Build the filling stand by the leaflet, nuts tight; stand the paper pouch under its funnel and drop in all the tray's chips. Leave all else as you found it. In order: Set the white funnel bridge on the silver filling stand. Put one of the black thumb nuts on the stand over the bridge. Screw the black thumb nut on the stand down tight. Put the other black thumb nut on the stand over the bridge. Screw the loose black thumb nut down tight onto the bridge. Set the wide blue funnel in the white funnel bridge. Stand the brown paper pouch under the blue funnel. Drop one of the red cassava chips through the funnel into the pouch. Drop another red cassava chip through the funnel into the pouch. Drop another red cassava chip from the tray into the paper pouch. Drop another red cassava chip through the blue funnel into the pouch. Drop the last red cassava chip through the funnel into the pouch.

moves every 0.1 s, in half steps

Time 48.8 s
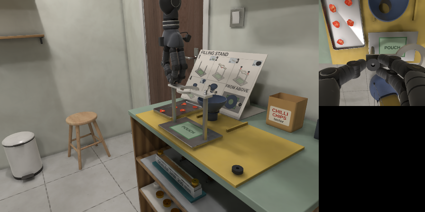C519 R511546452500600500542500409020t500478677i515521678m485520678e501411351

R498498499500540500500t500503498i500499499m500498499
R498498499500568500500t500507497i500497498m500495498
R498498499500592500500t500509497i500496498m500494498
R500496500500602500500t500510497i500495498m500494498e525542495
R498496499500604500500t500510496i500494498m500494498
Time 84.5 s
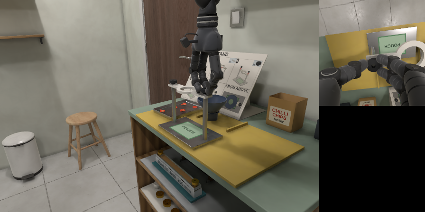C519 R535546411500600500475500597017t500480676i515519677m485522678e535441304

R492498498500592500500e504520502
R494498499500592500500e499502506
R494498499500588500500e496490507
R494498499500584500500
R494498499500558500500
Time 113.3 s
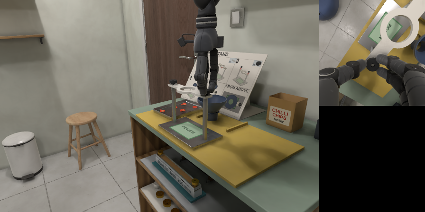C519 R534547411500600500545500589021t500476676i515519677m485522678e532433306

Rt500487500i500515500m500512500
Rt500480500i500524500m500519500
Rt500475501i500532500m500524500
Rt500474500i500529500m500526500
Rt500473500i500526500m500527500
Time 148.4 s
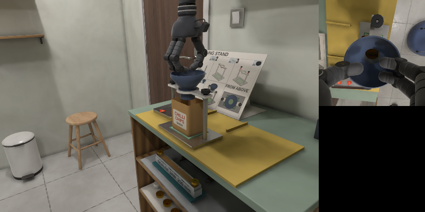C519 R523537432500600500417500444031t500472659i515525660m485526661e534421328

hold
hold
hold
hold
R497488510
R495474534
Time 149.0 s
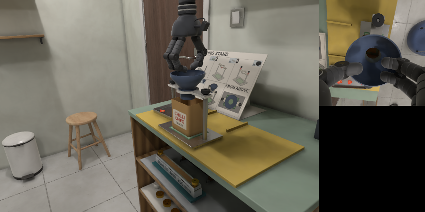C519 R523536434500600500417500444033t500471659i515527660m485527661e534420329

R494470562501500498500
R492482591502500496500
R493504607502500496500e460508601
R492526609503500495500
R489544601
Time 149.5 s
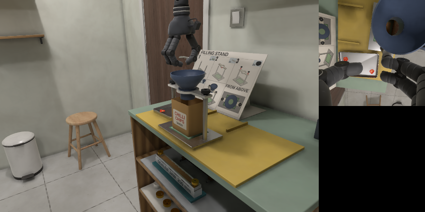C519 R522537460502600501417502444033t500471659i515527660m485527661e525420351

R488562591505500496500
R486574581506500494500
R486584572
R485588567505500496500e468564573
R484592564505500496500
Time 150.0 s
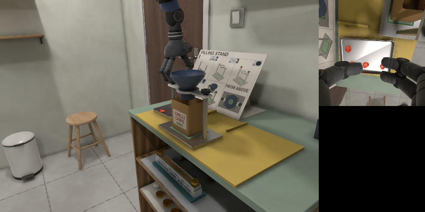C519 R519559481504600502418505444033t500471659i515527660m485528661e515435373

R484592564505500496500
R485588562505500496500
R487582554505500496500
R489574546505498496500
R492564532
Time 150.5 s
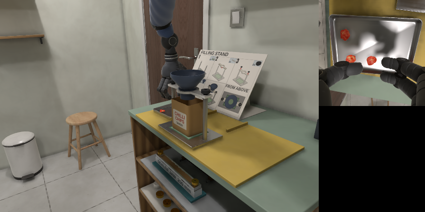C519 R516582496506600504418508443033t500471659i515527660m485528661e505453389

R494552520504500497500
R495536509
R496516503502500496500
R498502499
hold
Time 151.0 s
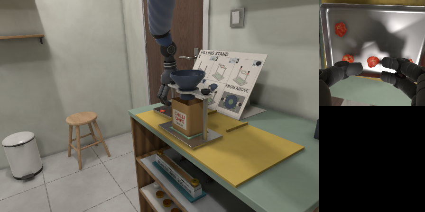C519 R516588498508600505418509443033t500471659i515527660m485528661e502459392

hold
R498510499t500499500i500501500
R497522496
R497524496e494522508
R499516497502502501500i500501500e494516506
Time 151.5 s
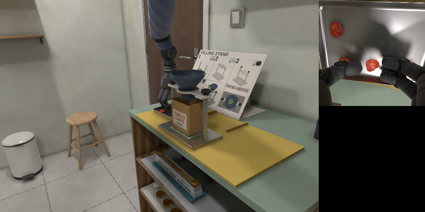C519 R516593498508600505418509443035t500470659i515528660m485528661e502461393

hold
Rm500501500
hold
R496498498
Rt500505500i500496500m500495500
Ri500495500
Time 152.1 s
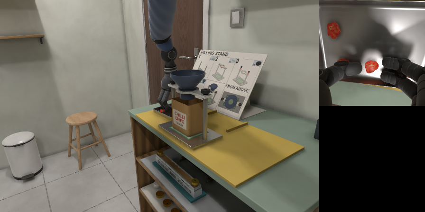C519 R516594498508600506418509444034t500471659i515528660m485527661e503462392

Rt500505500i500495500m500494500
Rt500503500i500495500m500494499
Rt500502500i500495500m500494499
Rt500502500i500495500m500495500
Rt500503500i500495500m500495500
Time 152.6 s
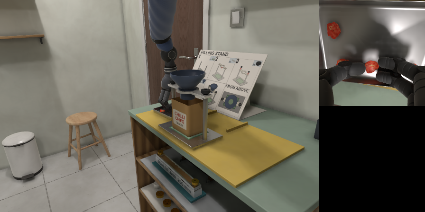C519 R516594498508600506418509444020t500477659i515520660m485518660e503462392

Rt500504500i500495500m500495500
Rt500504500i500495500m500495500
Rt500500499i500499500m500495500
Rt500500499m500494500
Ri500501499m500494499
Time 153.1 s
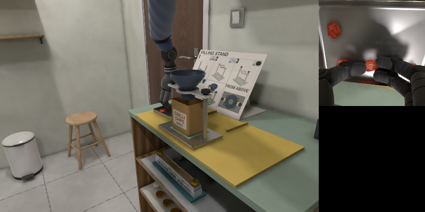C519 R516594498508600506418509444014t500478659i515516660m485513661e503462392

Rm500494499
Rt500504498i500498499m500499498
R498494499t500505498i500496499
R497476496m500500499
R498452492t500503499i500497499
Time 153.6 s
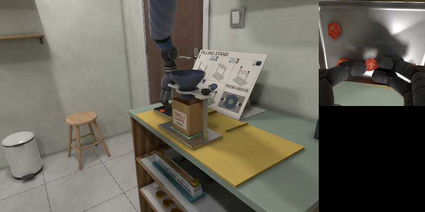C519 R516592497508600506418509444014t500478659i515518661m485511660e503460392

R498422478499500502500
R497404467
R499392459496500503500i500496498
R499390454i500495498
R499390454496500503500t500504498e516430461
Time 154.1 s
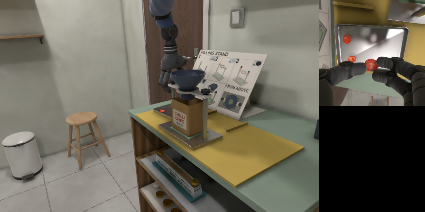C519 R516568489507600505418508444014t500478659i515517661m485511660e511443381

R498390453495500504500i500496498
R498388453
R501392448496500503500
R506408433495500504500
R512428418494500506500
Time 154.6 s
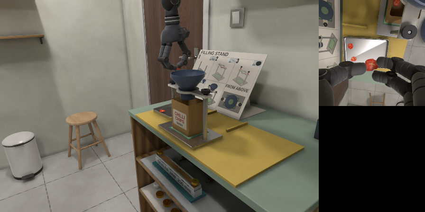C519 R517540475504600504418506444013t500478659i515517661m485511660e517425365

R514454401e539470423
R514476389495500504500e544480413
R513488387e544492413
R511492390495500504500e540498413
R509496403
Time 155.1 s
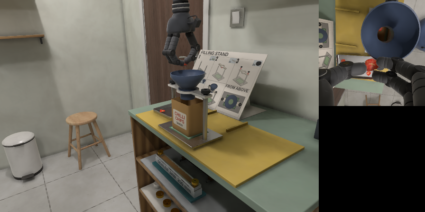C519 R521533446501600502418502443013t500478659i515517661m485511660e529419340

R508502418496500503500
R504512441
R503522461496500503500m500500501
R499516481t500503498
R498504495
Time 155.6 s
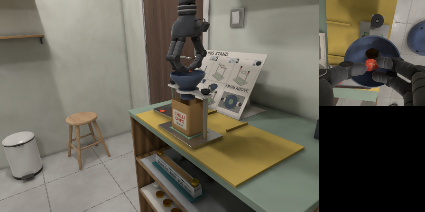C519 R523537432500600500418500443013t500479659i515518661m485512661e535421328

hold
hold
Rt500502499i500497498
Rt500501500i500499500
Rt500499500i500501500m500501500
Rt500498500i500502500m500503500
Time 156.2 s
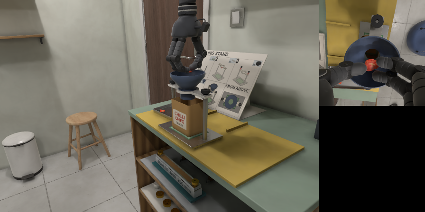C519 R523537432499600500418499443014t500478659i515518661m485512661e534421328

Rt500496500i500504500m500504500
Rt500491500i500509500m500515500
Rt500491500i500511499m500516499
Rt500495500i500508499
hold
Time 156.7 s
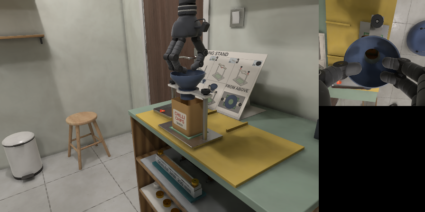C519 R523537432499600500418499443037t500469659i515529660m485528660e534421328

hold
Rt500500499
hold
R496492503
R497474523
R496458550
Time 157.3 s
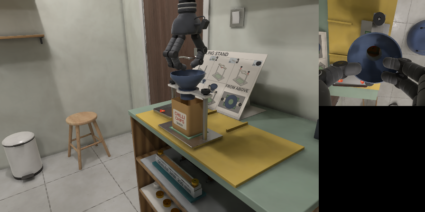C519 R523534435499600500418499443038t500469658i515530660m485530660e534420330

R494466583e464486580
R493486607497500501500e454498607
R493518614e454522616
R495546606500500500500e460544608
R497570591e464556597
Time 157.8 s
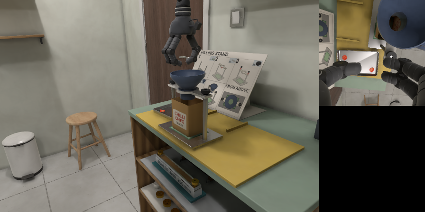C519 R522538463498600498418497443038t500469658i515530660m485530660e522422356

R497582582e465564590
R493588576503500499500e464572588
R493590576
R494592574503500499500
R497592573501500498500
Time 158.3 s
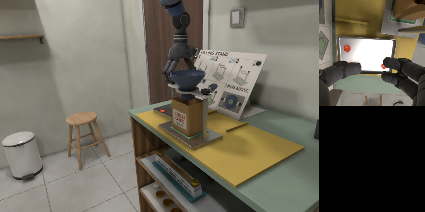C519 R522562485496600497418495444038t500469658i515530660m485530660e511440380

R495590572501500498500
R494588570
R497580557503500499500
R498570546
R497558530
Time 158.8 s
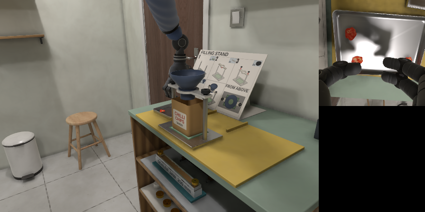C519 R521585501495600497418494444038t500469658i515530660m485530660e493463400

R496546516e460572533
R500526504e476552519
R499510497501500498500e484528512
hold
hold
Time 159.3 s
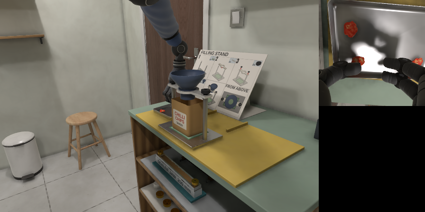C519 R521590503496600497418495443038t500469658i515530660m485530660e489470403

R498502495
R498510492
R498512492
R496510491
R488506484
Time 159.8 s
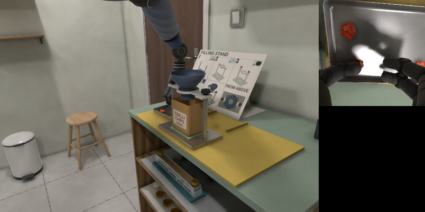C519 R521593501496600497418496443038t500469658i515530660m485530660e491471402

R477502479
R471498478t500500501
R475494480
R484484487
R496476495
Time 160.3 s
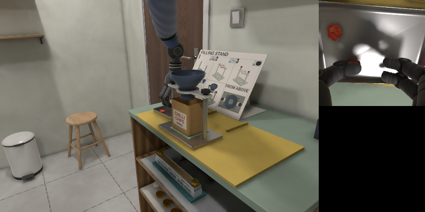C519 R517591497497600498418496443038t500469659i515530660m485530660e498467397

R510478510501500498500
R525488520502500496500
R530494521502500496500
R526494516502500496500
R511494508502500496500
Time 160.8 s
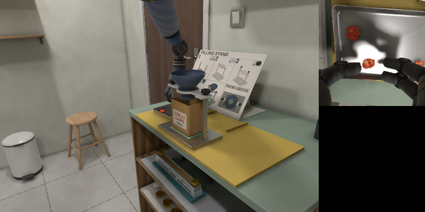C519 R523589502499600499418498443038t500469659i515530660m485530660e493468400

hold
R499496497
hold
R496500498
R497510501502500496500t500503499i500498499m500498499
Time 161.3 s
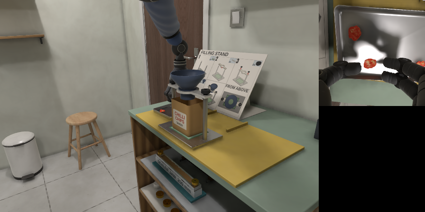C519 R524589502500600500418500443038t500469659i515530660m485530660e493469401

R498520504504500493500t500501500i500499500m500499500
R499520502506500494500t500502499i500499500m500498500
R497516501505500496500t500499500m500500501
hold
R496500500
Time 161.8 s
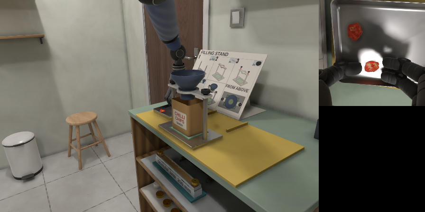C519 R524594503504600502418504443036t500470658i515529660m485529661e495470399

hold
hold
Rt500501500m500500499
hold
hold
R497498496
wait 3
Rt500504500i500495500m500495500
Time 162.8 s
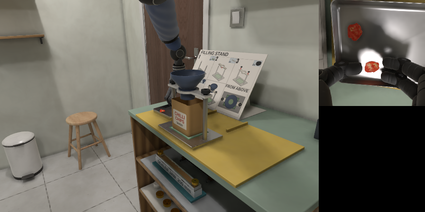C519 R524594503504600503418505443035t500470658i515528660m485529660e495471399

hold
Rt500504500i500495500
Rt500503500i500495500m500495500
Ri500495500
Rt500503500i500495500m500496500
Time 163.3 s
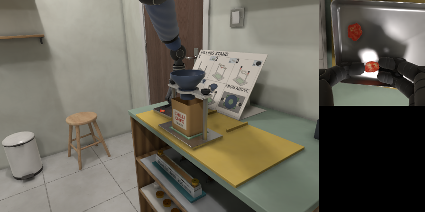C519 R524594503504600503418504443022t500476659i515520660m485521660e495471399

Rt500503500i500495500m500496500
Rt500504500i500495500m500496500
Rt500499500i500500501m500496500
Ri500501500m500496501
Rt500501499i500499499m500500499
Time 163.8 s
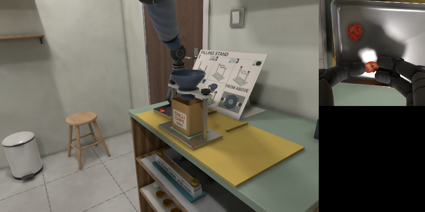C519 R524594503504600503418505443018t500477659i515518660m485516660e495470399

Rt500503499i500497499m500500499
R497484494
R496460486
R497432471m500499500
R498410449
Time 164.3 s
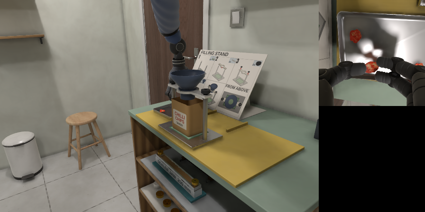C519 R524584499504600503418505443017t500478658i515517660m485517660e500464395

R498398431499502502500e557424440
R499396422496502503500e551420434
R497396421
R495396420495500504500t500503499
R497396421
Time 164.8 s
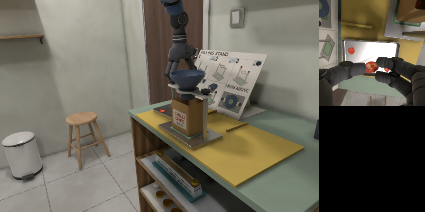C519 R523557478503600502417504444016t500478659i515517661m485517660e517441373

R498394419
R497398417496500503500t500502499i500497498
R496404410495500504500e530444419
R497422399
R496444389495500504500
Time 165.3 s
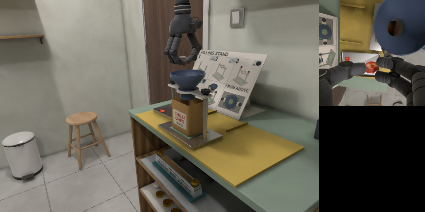C519 R523533454502600502417503444016t500478659i515517660m485517660e527425349

R496472389e530472410
R496498401e521472423
R497518421496500503500e519492444
R497530446
R497528471
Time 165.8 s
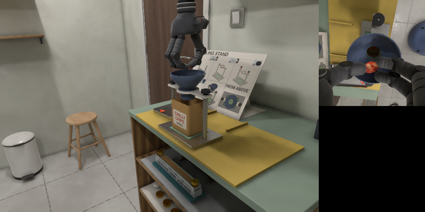C519 R523536433500600500417500444016t500478659i515517660m485517660e534420329

R498514487
hold
hold
hold
hold
hold
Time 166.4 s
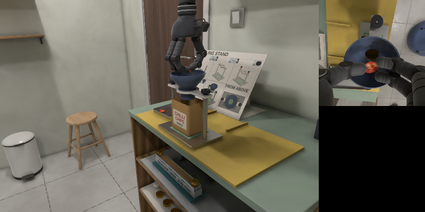C519 R523537432500600500417500444016t500478659i515517660m485517660e535421328

R497498501
hold
hold
hold
Rt500501500i500499500
Rt500500501i500499500m500499500
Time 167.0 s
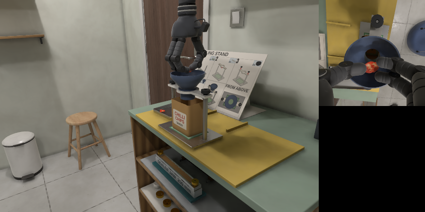C519 R523537432500600500417500444016t500478659i515517660m485517660e535421328

Rt500498500i500502500m500502500
Rt500497500i500503500m500504500
Rt500495499i500507500m500507500
Rt500492500i500511500m500511500
hold
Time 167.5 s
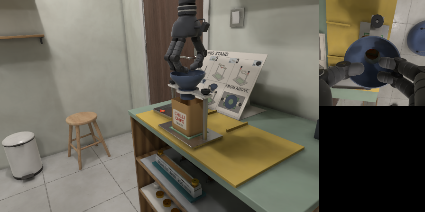C519 R523537432500600500417500444028t500473659i515524660m485523660e535421328

Rt500496500m500506500
hold
hold
hold
hold
R490490515499500502500
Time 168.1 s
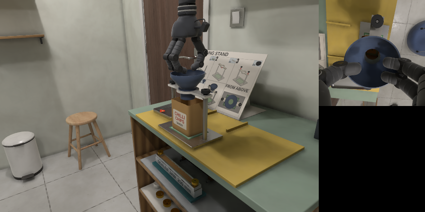C519 R523537432500600500417500444038t500468659i515530660m485529660e535421328

R477478538
R462482563498500504500
R448500588495500504500e461506599
R443526599495500504500e455520614
R443546599497500505500e457536611
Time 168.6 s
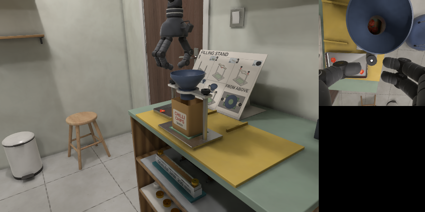C519 R512538453496600496418494444038t500469659i515530660m485529660e526422349

R448562585497500505500
R452578572497500505500
R457588563500500504500
R461596556500500504500
R462600550498500504500e467576571
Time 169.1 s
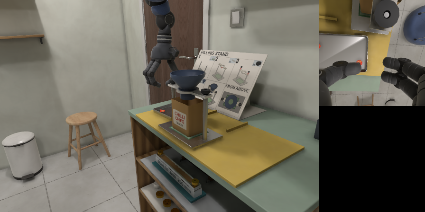C519 R500562472490599492418487444038t500469659i515530660m485529660e516437373

R463600548498500504500e460572570
R467592544500498504500
R472582535501498503500
R481570524502500501500
R489558512500502500500
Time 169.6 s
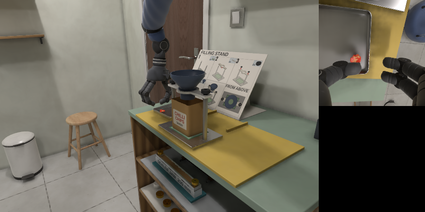C519 R493585482487599490419484444038t500469659i515530660m485529660e507454387

R493538505
R496516503
R498500499
hold
hold
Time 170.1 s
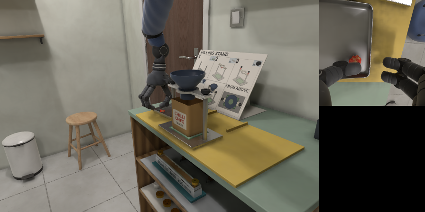C519 R493588482487599490419484444038t500469659i515530660m485529660e506458389

R500504496
R501510494
R500514491
R501512494502500501500
R510504503
